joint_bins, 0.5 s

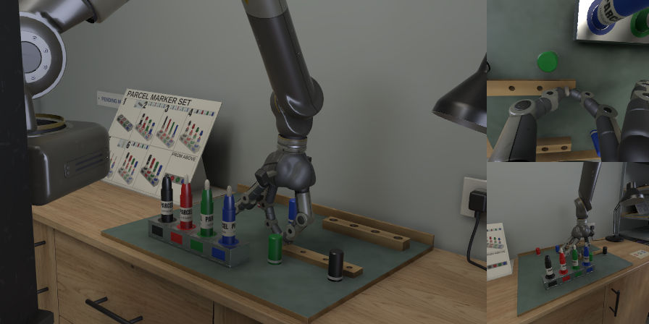R joints 41 47 6 105 -7 33 -111, 498 -290 56, 4 8 -100, 43 90 8, 7, tips 0 -17 176, 30 121 160, 0 13 179, -30 125 157. Torso joints 862. Base. Camera -653 -564 480, 93 29 -23, 31 -95 2

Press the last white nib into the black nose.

128 123 128 130 127 132 127 0 128 157 109 128 119 136 128 87 94 128 120 134 128 128 128 128
